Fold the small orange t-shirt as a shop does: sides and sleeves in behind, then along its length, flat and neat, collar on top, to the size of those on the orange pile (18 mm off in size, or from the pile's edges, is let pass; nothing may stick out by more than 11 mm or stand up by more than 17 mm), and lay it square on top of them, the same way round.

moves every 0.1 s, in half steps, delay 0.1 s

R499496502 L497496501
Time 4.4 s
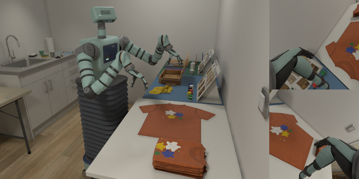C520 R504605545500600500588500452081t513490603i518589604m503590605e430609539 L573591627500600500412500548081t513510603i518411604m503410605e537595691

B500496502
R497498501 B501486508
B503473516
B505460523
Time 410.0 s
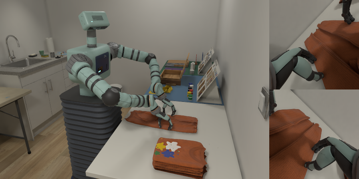C520 R543666527502600507593501463040t512513605i518565605m504566605e468596487 L555666571496600494406498533040t512487605i517435606m504435605e528583645

hold
hold
L497510501
Rt501500500 Lt501500500i500500501
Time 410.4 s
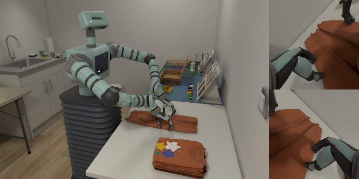C520 R543666527502600506593500463040t512513605i518565605m504566605e468596487 L555667571496600494406499533040t512487605i518434604m504435605e528583645

Rt502500500i500501501
Lm500499501
Rm500500501
hold
R497508501i500502500 L497508501
R497500501t502501499 L497500501
R500490500 L500492500i501501501
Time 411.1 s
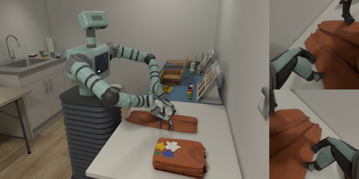C520 R543666527503600506593500463040t512513605i517565606m503566606e468596487 L555666571497600494406499533040t512487605i518434605m503434606e528583645

R511482496 L511484496
R521476492 L519478491
R535476487500496500500t499500501 L533476487
R545478484500492500500i500499500 L546478482500498500500i499499499m500500499e502484468
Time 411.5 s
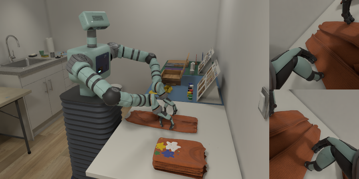C520 R546664526502600507593501463040t514514604i518566606m503566606e469594487 L558664570496600494406498533040t513487605i518435606m503434606e528581644

R557486478500492500500 L557486478500496500500
R562496476500492500500m500500499 L563494474
R561502478500490500500 L562504476500498500500
R556508480499490497500 L556508480500496500500
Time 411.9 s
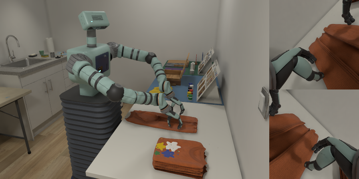C520 R559661522501600507595501469040t513513605i518566606m504566606e474591492 L571662566495600494405497531040t513487605i518434605m503434605e528580636

R540514486 L537512487
R519516491 L520516494
R506516496 L507516499501500498500
R500516500500500500500 L500514500
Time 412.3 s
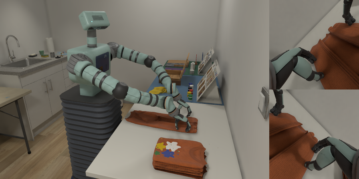C520 R568665519501600507596501473040t513513605i518566606m504566605e479593501 L580665562495600494405497530040t513487605i517434605m503434605e526584628

R496512503 L497512501
R495510502 L496512503
Rt500499500 L497512501t499500500
Lm500500501
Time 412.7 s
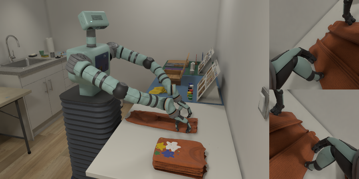C520 R568666519502600507596500473039t513514604i517566605m504566605e479594503 L581667562496600494405498530040t513487605i517434605m503434605e524586626

Li501500501
Lm500500501
R497510501t500498500
Lt499499500
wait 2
R497500501i501498499 L495502502
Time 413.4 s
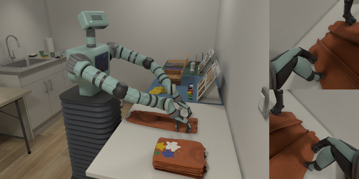C520 R569666518502600507596500473040t513514604i517566605m504566605e480594504 L581667562496600494404498530040t513488605i518435605m503435605e524587625

R497490501e501488489 L495490502t499498500i500498501
R492474503t500498501i501499500 L492476503i500499500m500499500
R485462504 L487464505e512468517
R485470504t501500500i499501500 L487470505t500501500i500500499
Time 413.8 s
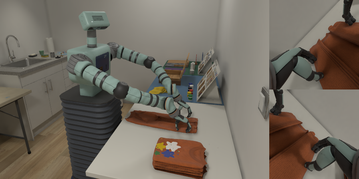C520 R568665518501600507596501473040t512512604i518565605m504566605e479592500 L580665562495600495405497530040t512486605i518434606m503434606e526585628

R490486502i499501500 Lm500501500
Rt500501499
Rt500501500
hold
